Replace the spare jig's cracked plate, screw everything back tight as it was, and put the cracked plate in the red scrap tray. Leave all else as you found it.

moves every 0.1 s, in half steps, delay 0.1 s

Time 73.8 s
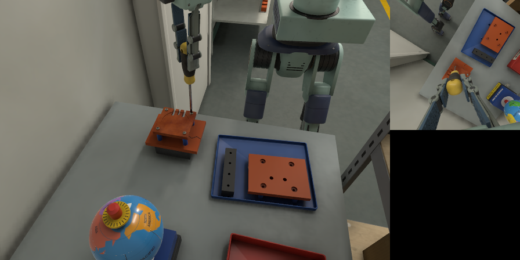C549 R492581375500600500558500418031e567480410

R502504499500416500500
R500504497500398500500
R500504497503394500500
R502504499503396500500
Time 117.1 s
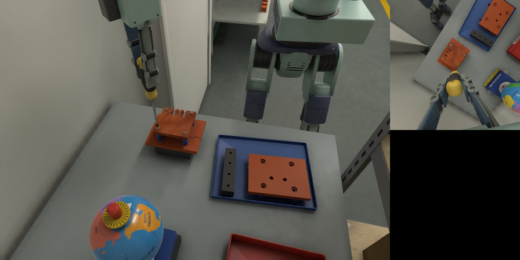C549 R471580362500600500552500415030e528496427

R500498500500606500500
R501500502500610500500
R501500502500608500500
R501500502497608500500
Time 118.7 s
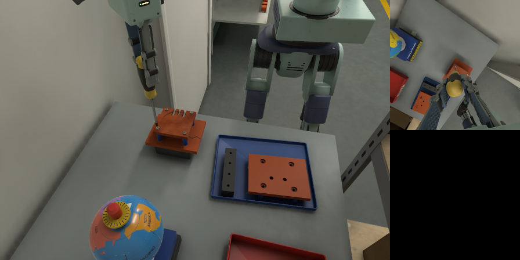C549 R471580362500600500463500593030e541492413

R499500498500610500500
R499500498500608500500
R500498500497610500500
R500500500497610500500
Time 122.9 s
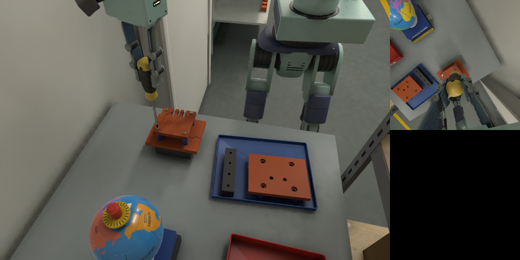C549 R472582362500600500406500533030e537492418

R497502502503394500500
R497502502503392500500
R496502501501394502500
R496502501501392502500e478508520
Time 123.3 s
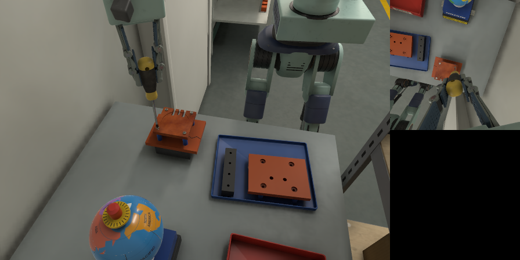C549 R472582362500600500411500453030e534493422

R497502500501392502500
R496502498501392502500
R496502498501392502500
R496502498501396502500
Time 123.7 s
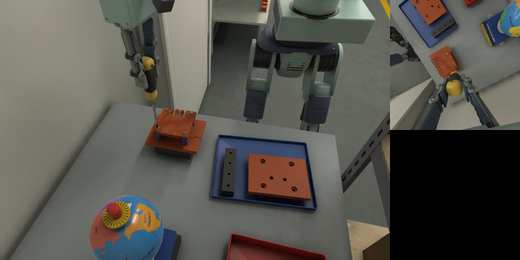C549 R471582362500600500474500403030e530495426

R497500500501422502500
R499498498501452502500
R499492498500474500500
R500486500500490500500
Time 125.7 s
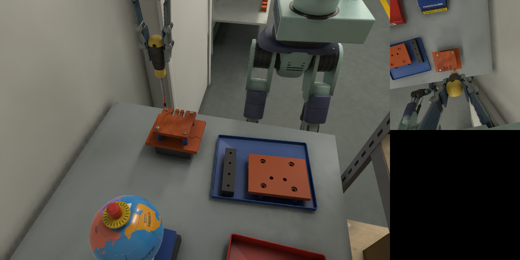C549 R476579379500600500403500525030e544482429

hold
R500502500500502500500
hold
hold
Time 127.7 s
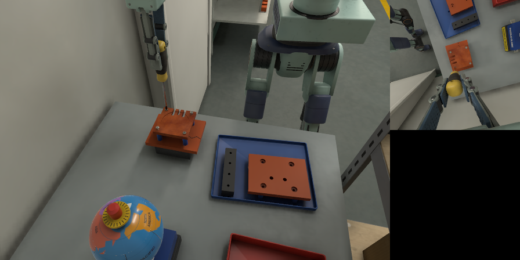C549 R476582379500600500493500400030e536485438

R500502500500406500500e480510523
R500500503500414500500
R498494501
R498486501500506500500
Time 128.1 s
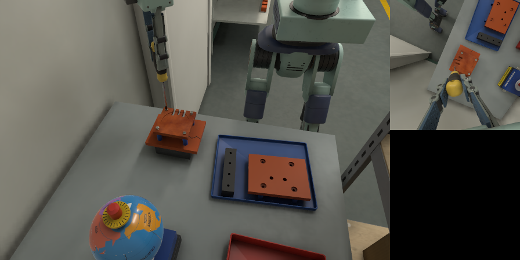C549 R476582379500600499554500416030e533487442

R500488500500554500500
R503494500500590500500
R500498500500608500500
R500500500500608500500
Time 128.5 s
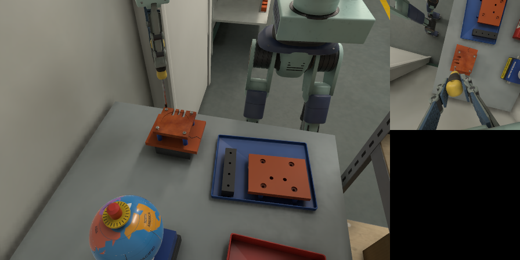C549 R476580379500600500510500400030e536485438

R502500499499610498500
R502498499497610500500
R501498502500608500500
R501500502500610500500
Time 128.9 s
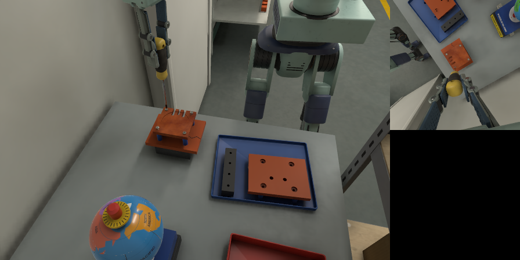C549 R476580379500600500432500427030e540483434

R502500499500608500500
R502498499500610500500
R502498499499608498500
R502500499497608500500
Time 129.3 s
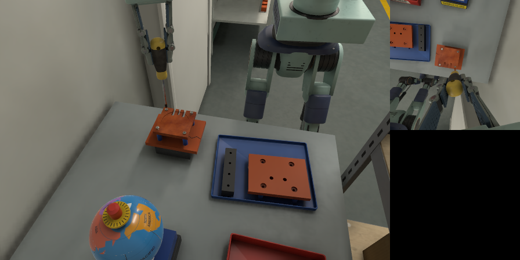C549 R476580379500600500400500502030e543482430

R502500499498608501500e510498487
R500500497500610500500
R499500498499610498500
R499500498499610498500
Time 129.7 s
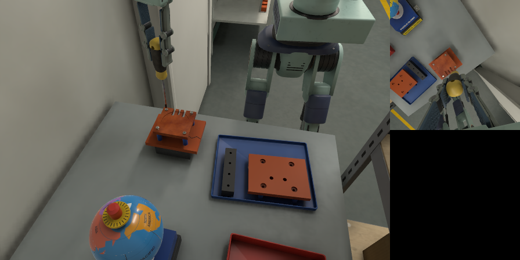C549 R476580379500600500434500575030e545482426

R500500500500610500500
R499500498500610500500
R499500498498610501500
R500500500498610501500
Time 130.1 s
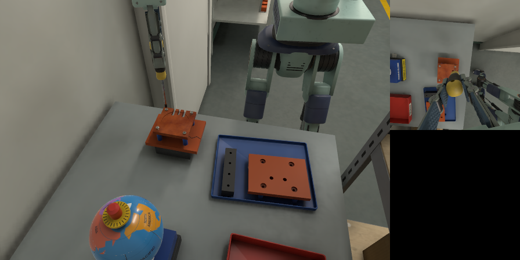C549 R476580379500600500512500599030e548483421

R500498500497610500500
R499498498499608498500
R497500500500610500500
R498500501500608500500
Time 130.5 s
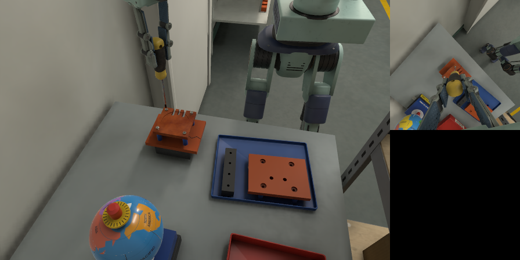C549 R476580379500600500582500558030e551484417

R501500502500608500500
R500500500500610500500e509504485
R500500500498610501500
R500500503498612501500
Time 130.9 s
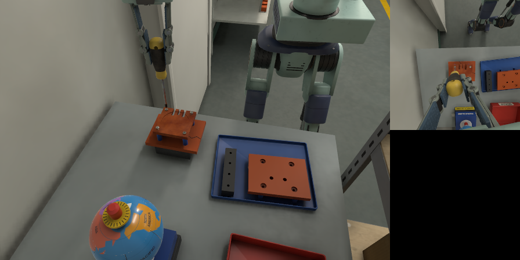C549 R476580379500600500598500478030e553485413

R500500500499608498500
R500500500499600498500
R498500501500562500500
hold
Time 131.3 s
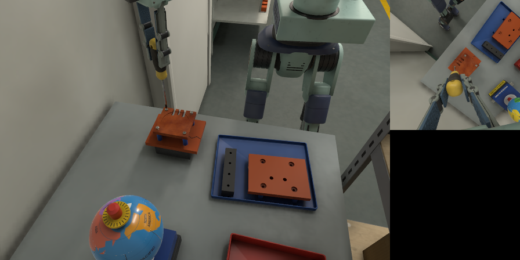C549 R475580379500600500555500417030e555486409

R500500500500504500500
hold
hold
R500504500
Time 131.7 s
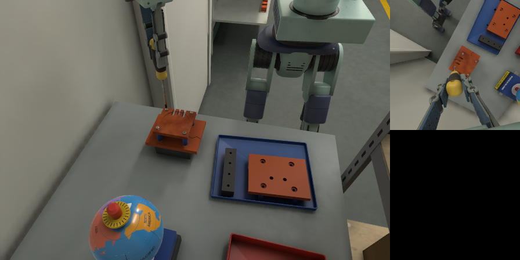C549 R475580379500600500551500414030e555486409

R502508499
R502510499
R502510499500492500500
R502506499500456500500
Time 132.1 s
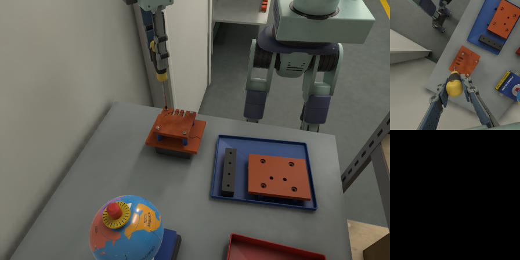C549 R475582379500600500552500415030e555487408

R500504500500418500500
R500504500502398499500
R499504498502396499500
R500504500500396500500
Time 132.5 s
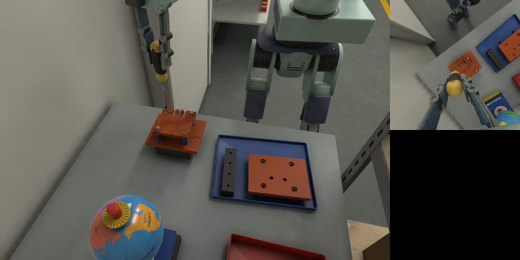C549 R476582379499600500592501460030e553485412

R500504500500394500500
R500504500500394500500
R500504500502396499500
R502504499500394500500
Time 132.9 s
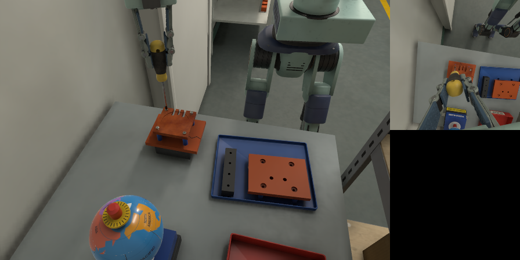C549 R476582379500600500593500538030e550484416

R501504502500394500500
R500504500500394500500
R500504500500394500500
R501504502500394500500
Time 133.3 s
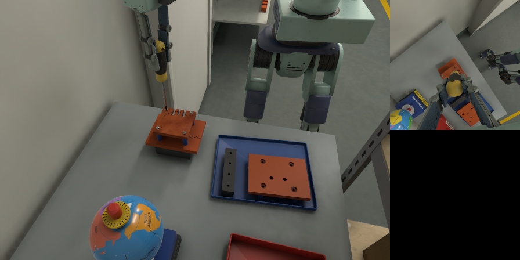C549 R476582379500600500538500593030e548483421

R501504502500396500500
R501504502500394500500e483498526
R501504502502394499500
R500504503502396499500
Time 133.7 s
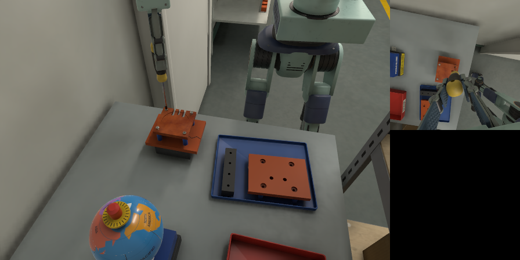C549 R477582379499600500460500592030e545483426

R500504503500396500500
R498504504500396500500
R497504502502394499500
R497504502502392499500
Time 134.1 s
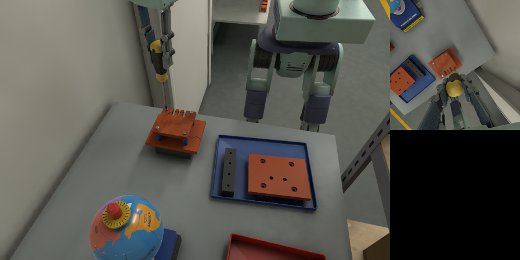C549 R476582380500600500407500537030e543483429

R498504501501394502500
R498504501501396502500
R496504501501396502500
R496504501500396500500
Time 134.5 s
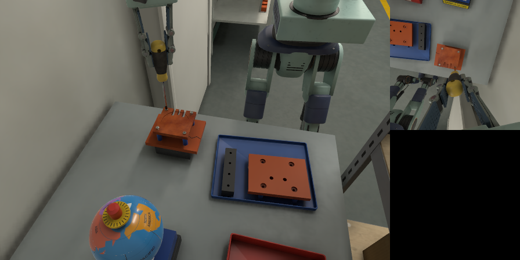C549 R476582379500600500409500459030e540483433

R496504501500394500500e479508525
R497504500501394502500
R497504500501396502500
R497504500501392502500
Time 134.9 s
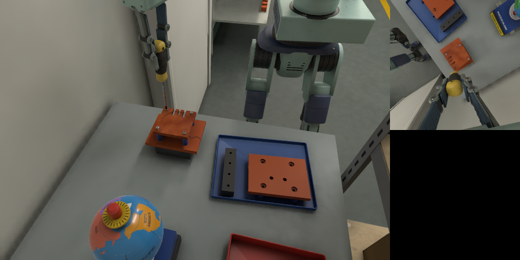C549 R476582379500600500465500406030e536485437

R497504500500394500500
R499504498500396500500
R499502498500404500500
R499496498500448500500
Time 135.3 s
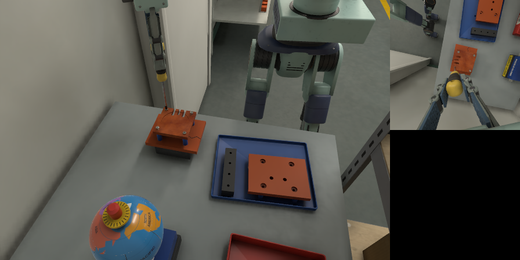C549 R476582379500600500542500409030e532487441

R500488500498500501500
R500488500498554501500
R501494502500592500500
R498500501500606500500
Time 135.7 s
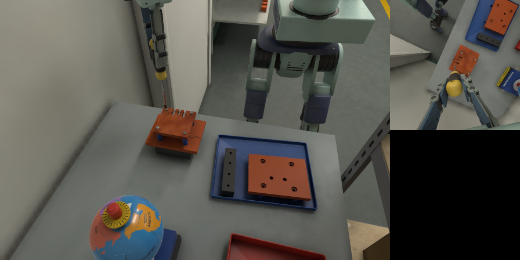C549 R476581379500600500529500404030e534486439

R500500503500606500500
R502500503499608498500e513494487
R501498502498610501500
R501498502500610500500
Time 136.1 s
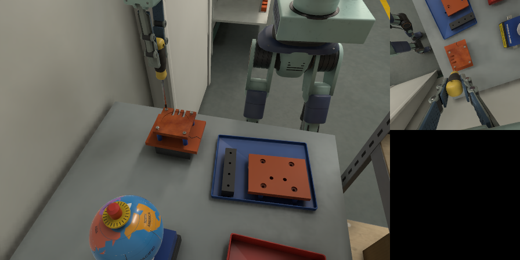C549 R476581380500600500449500414030e538484436

R503498500499610498500
R502500499499610498500
R502500499500608500500
R502500499500606500500
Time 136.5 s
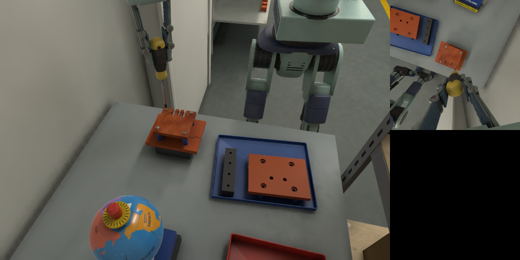C549 R476581380500600500402500481030e541483431

R503500500500610500500
R502500499498608501500
R502500499498610501500
R502498499499610498500
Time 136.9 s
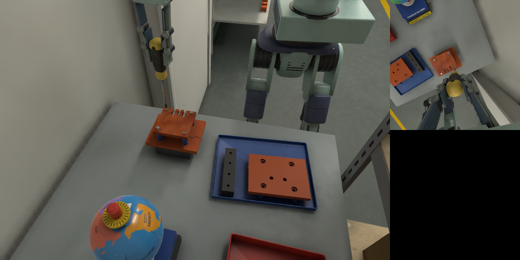C549 R476581379500600500419500559030e545482427

R500500497499610498500e507502487
R500500497500612500500
R500500497500612500500
R499500498498608501500
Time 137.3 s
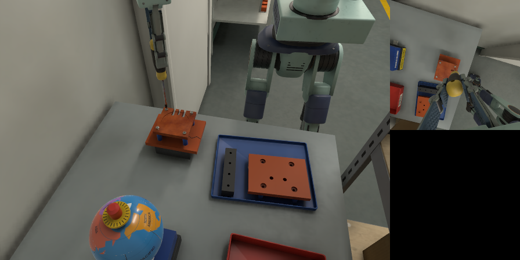C549 R476580379500600500491500600030e547483423

R499500498498608501500
R499498498497608500500
R499500498499608498500
R497500500499610498500
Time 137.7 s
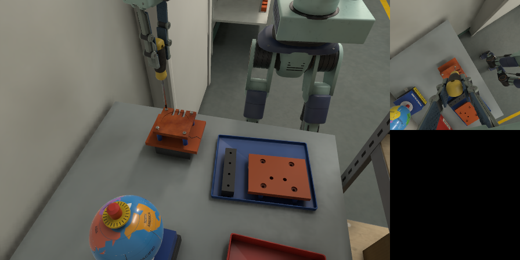C549 R476580378500600500568500574030e550483419

R497500500500610500500
R498500501500610500500
R498500501500608500500
R498500501500608500500
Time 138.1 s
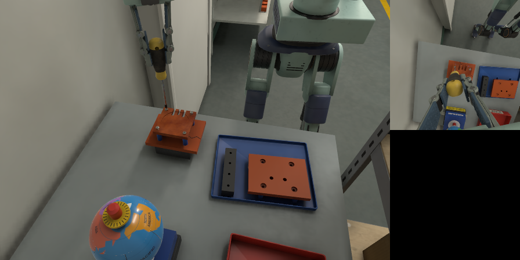C549 R476581378500600500600500499030e552485414

R498500501500608500500e510504484
R498500501500608500500
R500500503500600500500
R500500500500564500500
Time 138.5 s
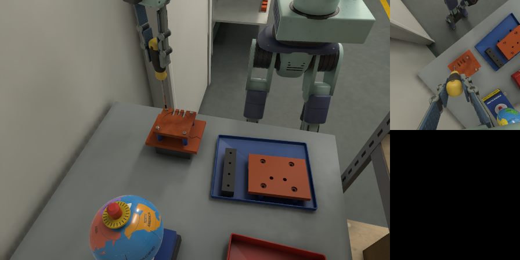C549 R475581379500600500567500426030e554486409

R500498500500522500500
hold
R500500500
hold
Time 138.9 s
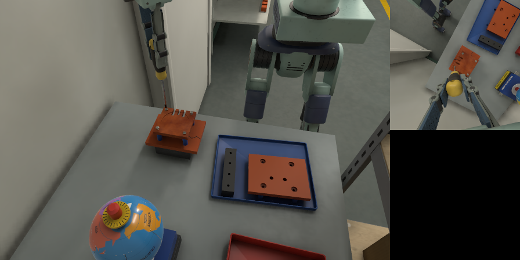C549 R475580379500600500552500414030e554487409

R501502502
R502506503
R501508502
R500510500500492500500
R500506500500456500500
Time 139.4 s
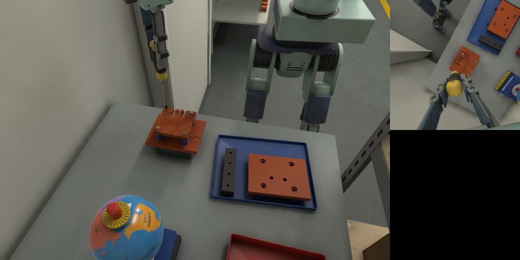C549 R475582379500600500552500415030e554487409

R500504500500418500500
R500504500500400500500
R500504500500396500500
R500504500500394500500
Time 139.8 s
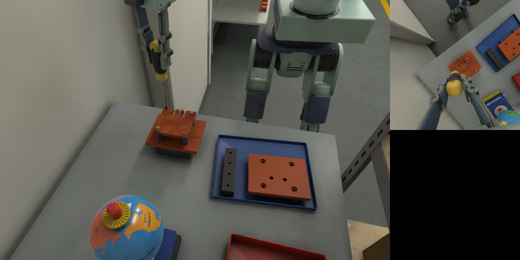C549 R476582379500600500592500460030e552485413

R500502500500396500500
R500502500501392502500
R500502500501394502500
R500502500500396500500
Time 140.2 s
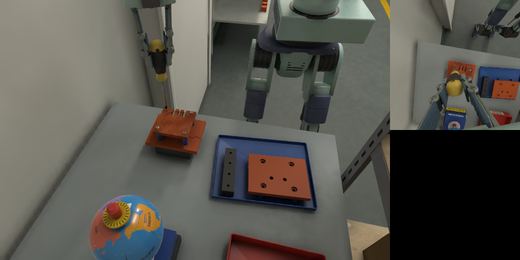C549 R476582379500600500593500538030e550484417

R500502500502396499500
R500502500501396502500
R501502502501398502500e487496526
R500502503500398500500
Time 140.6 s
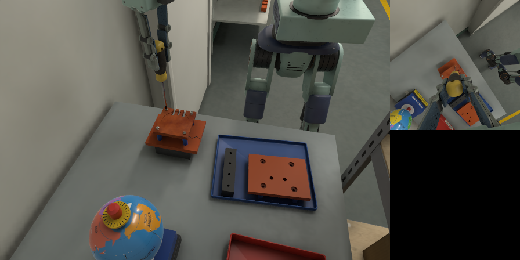C549 R476582379500600500537500593030e548483422

R500502503500396500500
R500502503500394500500
R500502503501396502500
R500502503503398500500
